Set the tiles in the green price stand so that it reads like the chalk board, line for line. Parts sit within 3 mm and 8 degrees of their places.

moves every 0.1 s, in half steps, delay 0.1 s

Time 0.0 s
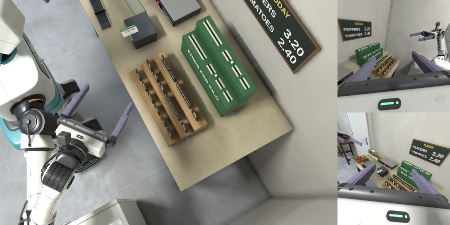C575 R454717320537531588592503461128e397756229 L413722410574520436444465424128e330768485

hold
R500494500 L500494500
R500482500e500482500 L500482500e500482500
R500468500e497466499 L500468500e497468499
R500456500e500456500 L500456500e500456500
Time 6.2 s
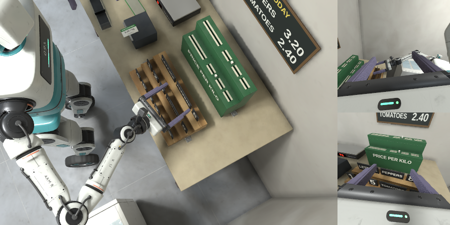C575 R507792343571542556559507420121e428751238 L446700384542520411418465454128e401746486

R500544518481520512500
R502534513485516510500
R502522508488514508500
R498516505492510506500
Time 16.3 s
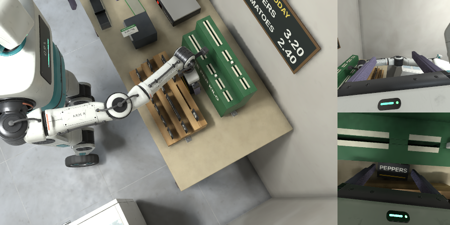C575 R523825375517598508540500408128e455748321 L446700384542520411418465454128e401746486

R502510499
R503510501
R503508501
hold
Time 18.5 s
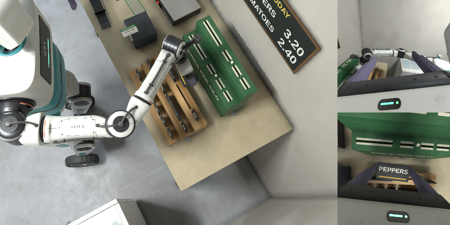C575 R516793372525596511540500408119e461737300 L446700384542519411418465454128e401746486

R482444509518498469500
R491450513516498470500
R497454515516498470500
R500456518517498467500
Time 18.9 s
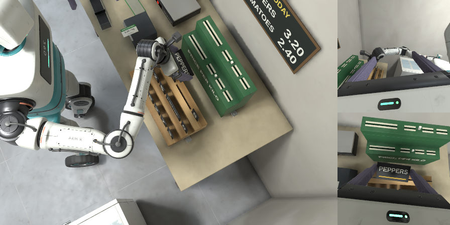C575 R512779374550583524542502409119e460736285 L446700384542519411418465454128e401746486

R503460519517498467500
R506462521517498467500
R509464522515498468500
R512466523515498468500
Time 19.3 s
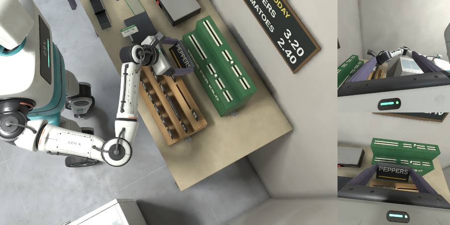C575 R513770378568564535543502410119e459738281 L446700384542520411418465454128e401746486

R514468524517498467500
R518470527517498467500
R521472528516500465500
R524474530516500465500
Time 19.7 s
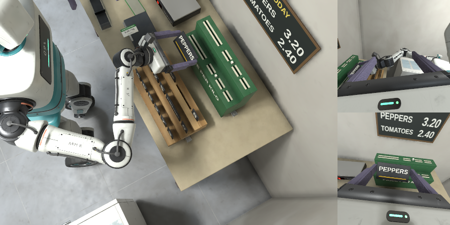C575 R516763384581541542545502411119e458744281 L446700384542520411418465454128e401746486

R527474531516498465500
R529478530517498467500
R532482533517500467500
R539488536516500465500
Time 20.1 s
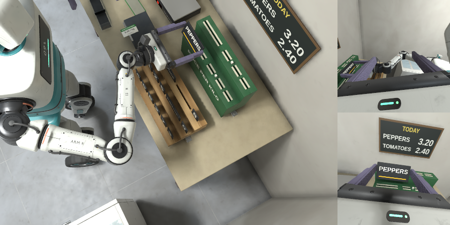C575 R522758391588514546546502411119e457752286 L446700384542520411418465454128e401746486

R543494541516500465500e491542545
R550506542515498468500e490538556
R558520544511500474500e490530568
R553530538508500485500e489524566
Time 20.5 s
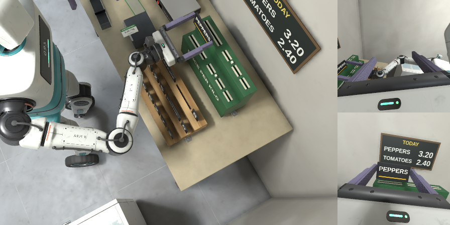C575 R533758400588487546546500411119e455761299 L446700384542520411418465454128e401746486

R540534529
R526530516500500500500
R513522504
R506512499
